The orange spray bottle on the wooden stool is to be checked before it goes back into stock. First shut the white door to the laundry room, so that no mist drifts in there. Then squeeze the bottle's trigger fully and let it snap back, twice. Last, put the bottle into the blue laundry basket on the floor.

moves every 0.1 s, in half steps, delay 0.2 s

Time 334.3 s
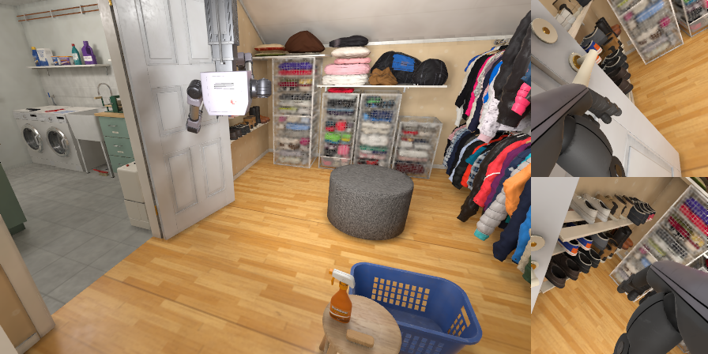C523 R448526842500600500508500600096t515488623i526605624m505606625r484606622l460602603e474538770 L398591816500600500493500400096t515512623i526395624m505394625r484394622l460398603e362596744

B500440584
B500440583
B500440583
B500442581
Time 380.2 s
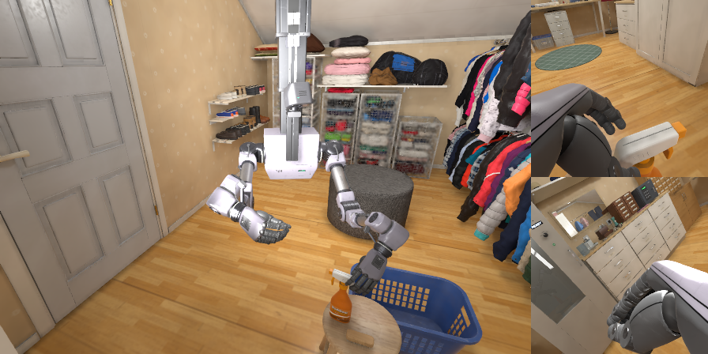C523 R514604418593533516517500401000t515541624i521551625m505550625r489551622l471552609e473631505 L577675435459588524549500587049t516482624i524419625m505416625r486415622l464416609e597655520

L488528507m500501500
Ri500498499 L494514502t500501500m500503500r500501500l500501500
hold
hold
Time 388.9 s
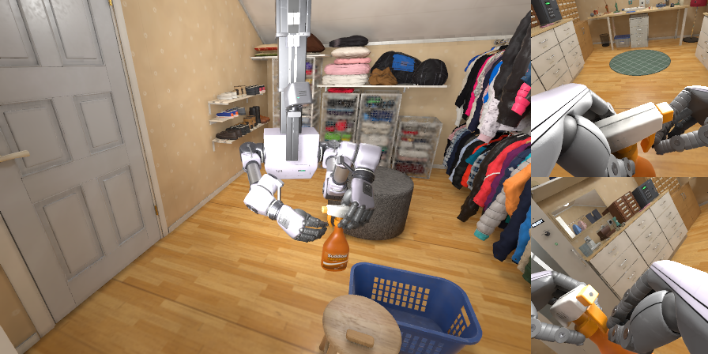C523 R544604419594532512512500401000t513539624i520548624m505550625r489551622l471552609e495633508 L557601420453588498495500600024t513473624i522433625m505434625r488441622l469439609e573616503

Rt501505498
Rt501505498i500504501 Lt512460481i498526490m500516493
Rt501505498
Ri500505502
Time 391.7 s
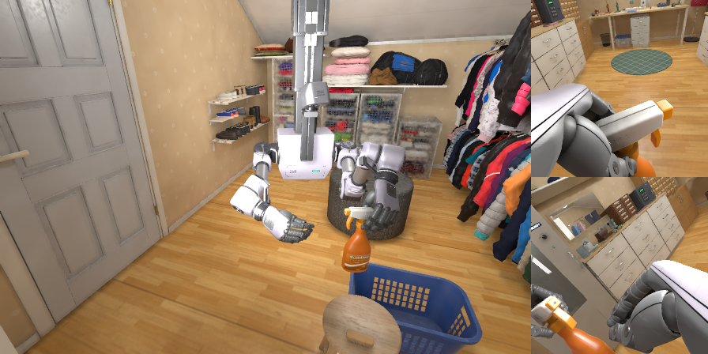C523 R535605418594531511512500401000t512541624i521550625m505551625r489551622l471552609e492636505 L576602417453588498497500600024t516473624i522432626m505434625r488441622l469439609e591616500

B509570496
B509571496
B509571496
B509569497
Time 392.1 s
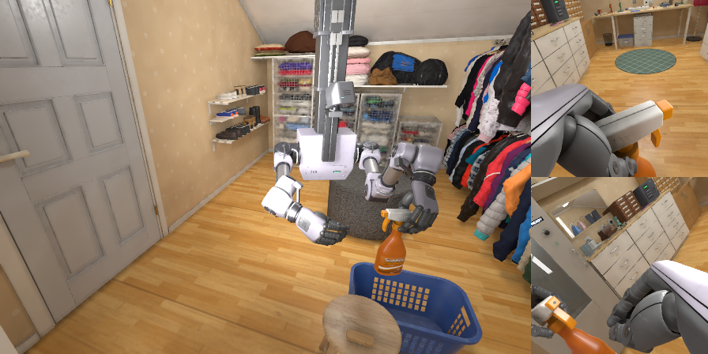C523 R561605414594531510511500401000t512541624i521550625m505551626r489551622l471552609e518636502 L602602413453588499498500600024t516473624i522432626m505434625r488441622l469439609e617616496

B509567497
B508563497
B507557497
B506551497
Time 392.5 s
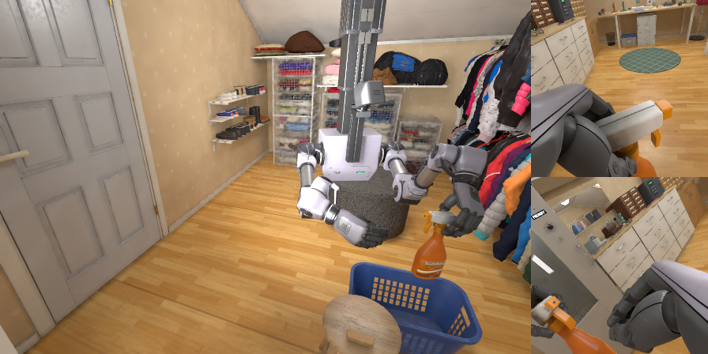C523 R589604410595531509510500400000t512541624i521551625m505551626r489551622l471552609e547636499 L630601409453588499499500600024t516473624i522432626m505434625r488441622l469439609e645616492

B505544497
Lt505460482m500514495 B505537498
B504528499
B502518499
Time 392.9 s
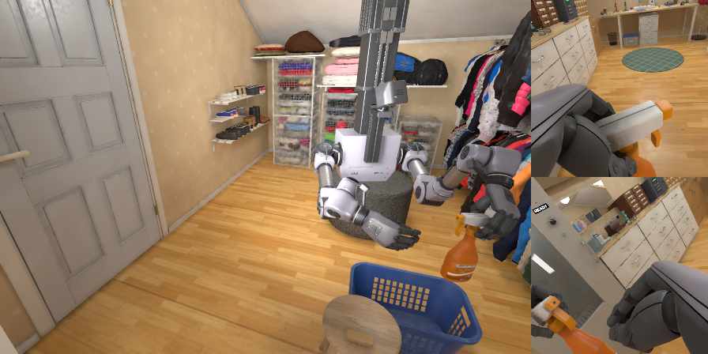C523 R608604407595531509509500400000t512541624i521551625m505551626r489551622l471552609e568636496 L649601405453588500500500600024t516473624i522432626m505434625r488441622l469439609e667616488

B501508499
hold
hold
hold
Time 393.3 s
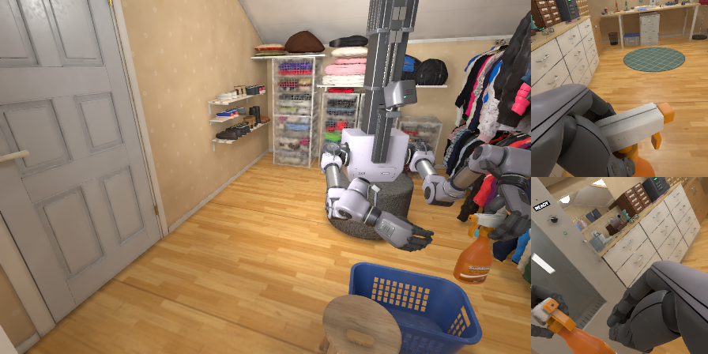C523 R614605406595531508509500400000t512541624i521551625m505551626r489551622l471552609e577636495 L655602404453588500500500600024t513473624i522433626m505434626r488441622l469439609e675616487

hold
L502510504500502500500
L503526508500506500500
L503554516500514500500t508460482m500515494
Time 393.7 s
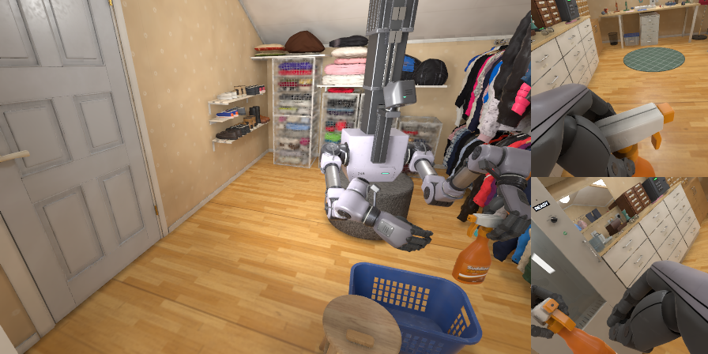C523 R614604406595531508509500400000t512541624i521551625m505551626r489551622l471552609e576636495 L655602404453588500500500600024t513473624i522433626m505434626r488441622l469439609e675616487

L506578524500518500500
L511606535500522498500
L513620545500524498500
L518626553498524500500
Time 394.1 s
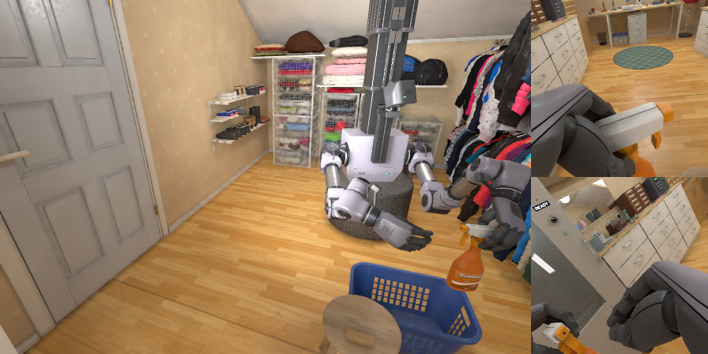C523 R614604406595531508509500400000t512541624i521551625m505551626r489551622l471552609e576636495 L655615409454588504510500599024t514473624i522433626m505434626r488441622l469439609e676626489

L522620557498522500500
L525618562500518500500
L525618568500516500500
L525614572500516500500
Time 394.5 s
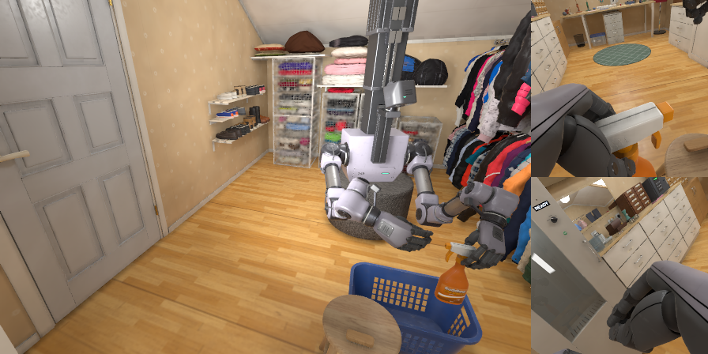C523 R614604406595531508509500400000t512541624i521551625m505551626r489551622l471552609e576636495 L659642420456589511527502596024t514473624i522433626m505434626r488441622l469439609e680649499

L528612576500516498500
L528608582502514498500
L526604584502512498500
L522600587502512498500
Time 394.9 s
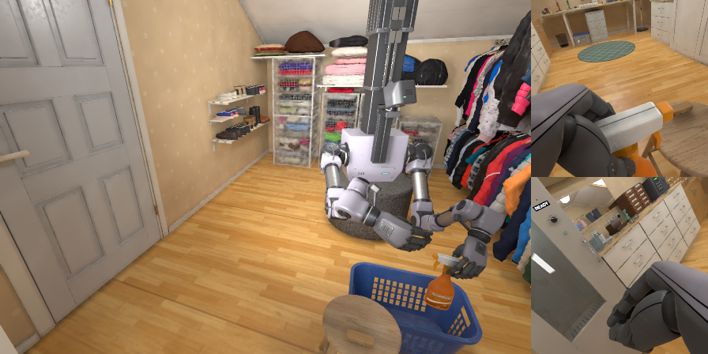C523 R614604406595531508509500400000t512541624i521551625m505551626r489551622l471552609e576636495 L665667437458590515537502593024t514473624i522433626m505434626r488441622l469439609e686668515

L523600593502514498500t508460482
L519596595502514500500
L519594595502514500500
L515596595504514500500
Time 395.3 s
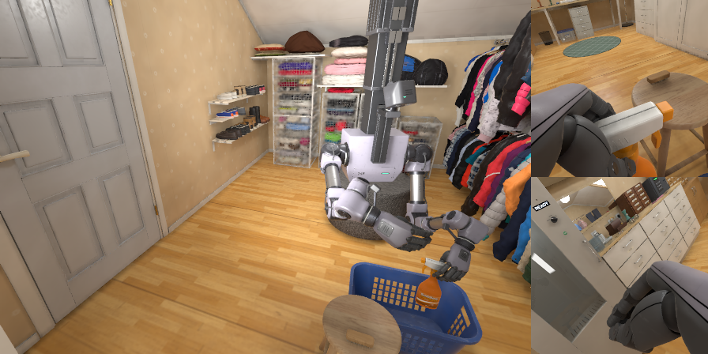C523 R614604406595531508509500400000t512541624i521551625m505551626r489551622l471552609e576635495 L670689456461590519546501589024t515473624i522433626m505434626r488441622l469439609e693681537

L513598591504512502500
L511604589502512504500
L508608586500512504500
L506616580500510504500
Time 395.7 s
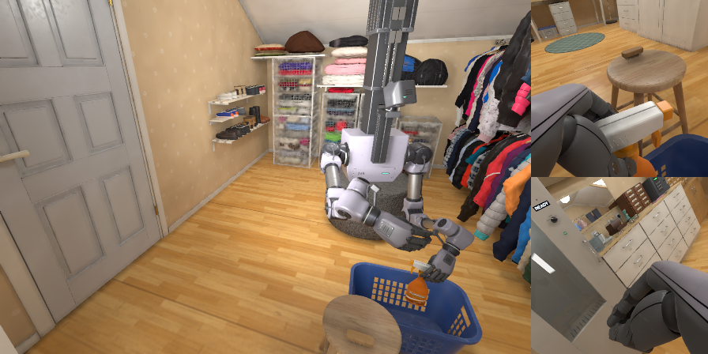C523 R614604406595531508509500400000t512541624i521551625m505551626r489551622l471552609e576636495 L673710477462589524554500584024t515473624i522433626m505434625r488441622l469439609e700687560

L503620570500508504500
L502620558500506502500
L502618550
L499612546498500498500
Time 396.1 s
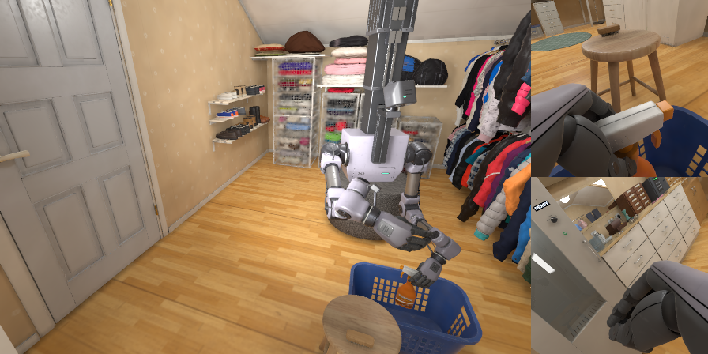C523 R614605406595531508509500400000t512541624i521551625m505551626r489551622l471552609e576636495 L674736493462588527560501580024t515473624i522433626m505435625r488441622l469439609e703686577

L497606546
L499600544498500498500
L503592538500502496500
L503582518
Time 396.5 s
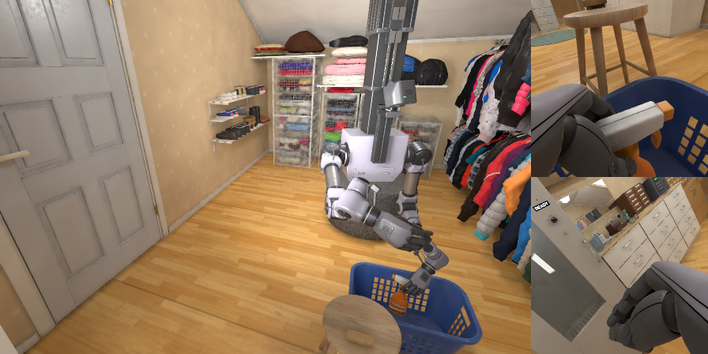C523 R614604406595531508509500400000t512541624i521551625m505551626r489551622l471552609e576636495 L673757502462589527560501580024t515473624i522433626m505435625r488441622l469439609e702686582

L500574498500500500500
L499564490
L499554492
L502548498
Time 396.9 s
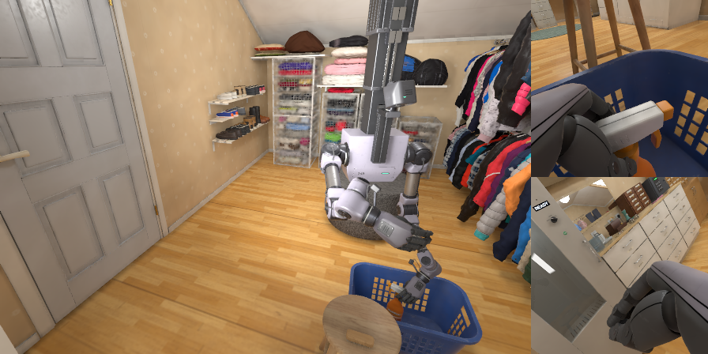C523 R614604406595531508509500400000t512541624i521551625m505551626r489551622l471552609e576636495 L673778507463589527561501579024t516473624i522433626m505435625r488441622l469439609e700687576

L502538498
L502528498
L500522498
L500516498
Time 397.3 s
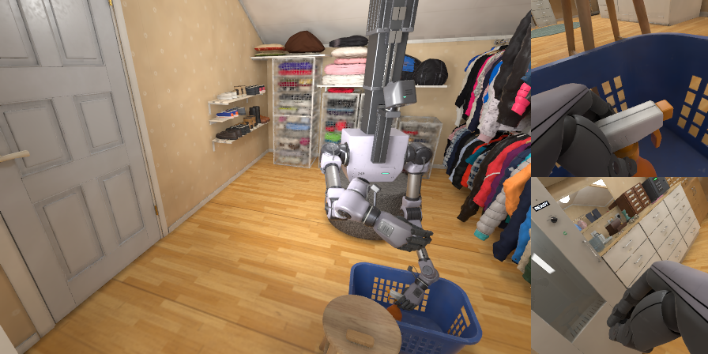C523 R614604406595531508509500400000t512541624i521550625m505551626r489551622l471552609e576636495 L673787506463589527561501579024t516473624i522433626m505435625r488441622l469439609e700687566

L502512500
L502510500
L502510500
L502508498
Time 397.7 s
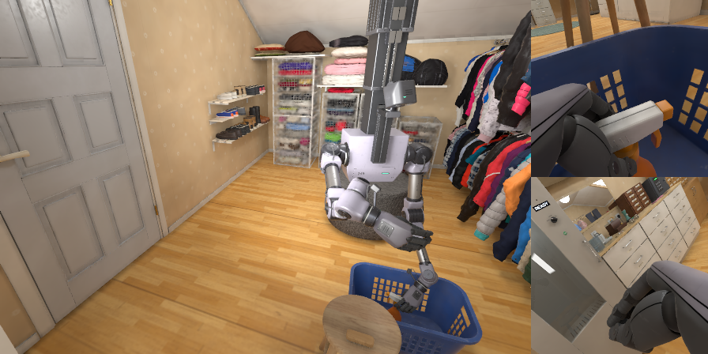C523 R614604406595531508509500400000t512541624i521550625m505551626r489551622l471552609e576636495 L673792506463589527561501580024t516473624i522433626m505435625r488441622l469439609e700687560

L502508498
L500506498
hold
L500502498
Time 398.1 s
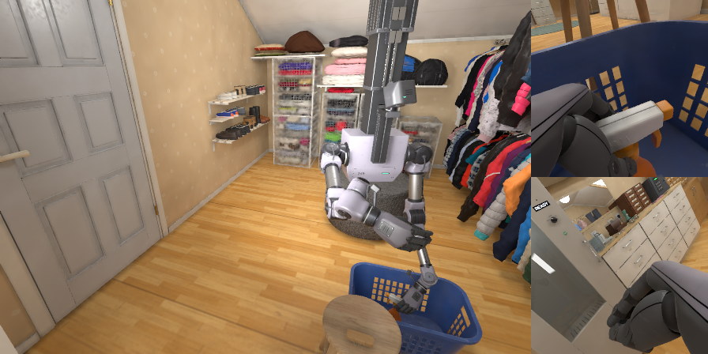C523 R614604406595531508509500400000t512541624i521550625m505551626r489551622l471552609e576636495 L674794506463589527561501580024t516473624i522433626m505435625r488441622l469439609e700686556

hold
L502500498
Lt505460482
hold
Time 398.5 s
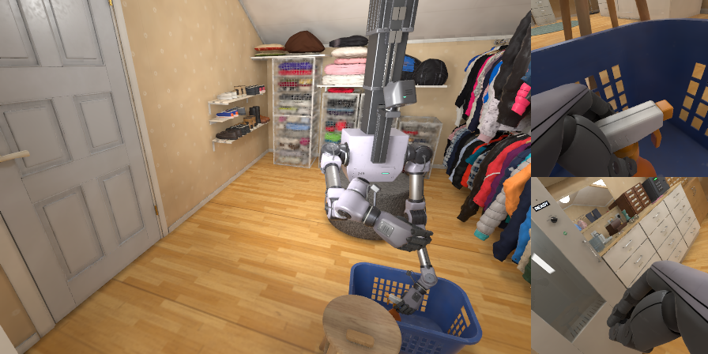C523 R614604406595531508509500400000t512541624i521550625m505551626r489551622l471552609e576636495 L673795506463589527561501580024t516473624i522433626m505435625r488441622l469439609e700686554

hold
L500502500t503479493i499515495m500507497
Lt501500500i500500501m500501500
Li500499500m500499500r500499500l500499500
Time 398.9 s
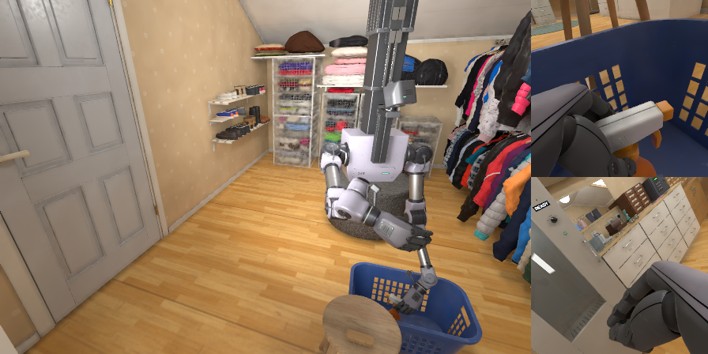C523 R614604406595531508509500400000t512541624i521550625m505551626r489551622l471552609e576636495 L673795506463589527561501580024t515473624i522433626m505435625r488441622l469439609e700686554

Lt500500499
Lt499500500i500499500m500499500r500498500l500498500
Li500499500m500499500r500498500l500498500
Lt500504500i500496500m500495500r500495500l499495500
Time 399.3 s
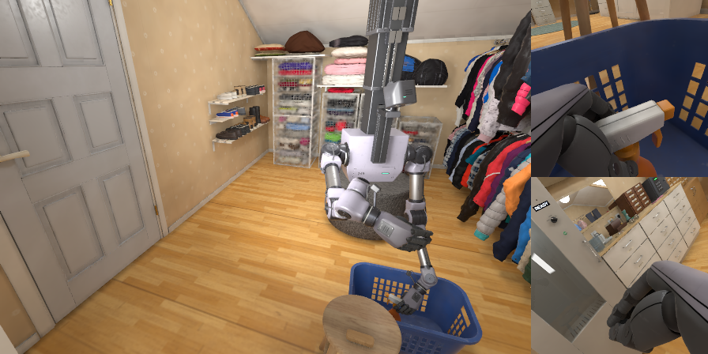C523 R614604406595531508509500400000t512541624i521550625m505551626r489551622l471552609e576636495 L673795506463589527561501580028t516476624i522431626m505433626r488440622l469439609e700686553

Lt500507500i501494499m500492500r499490500l498489500
Lt500510500i501492500m500490500r499486500l497486500
Lt500509500i501491500m500490500r499485500l497487500
L500500500t500508500i501490500m500490500r499487500l498488500
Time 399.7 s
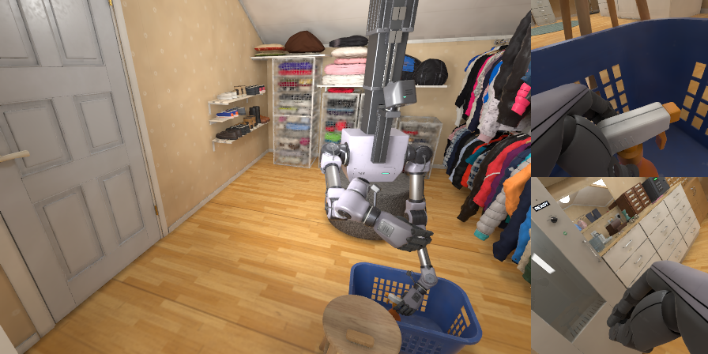C523 R614604406595531508509500400000t512541624i521550625m505551626r489551622l471552609e576636495 L674795506463589527561501580040t515481624i523426626m505427626r487432622l467430610e700686553

Lr499491500
Li500498500m500497500
hold
L502496498i500501500
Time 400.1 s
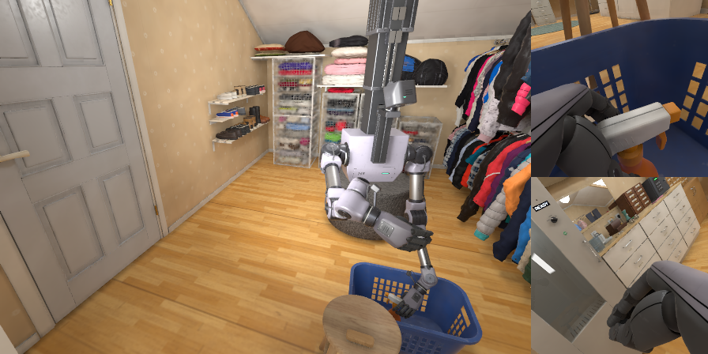C523 R614604406595531508509500400000t512541624i521550625m505551626r489551622l471552609e576636495 L674795506463589527561501580059t515490624i524415626m505416626r486416622l464415610e700685553

L508486495
L515468491
L525446484
L531432480i500499500
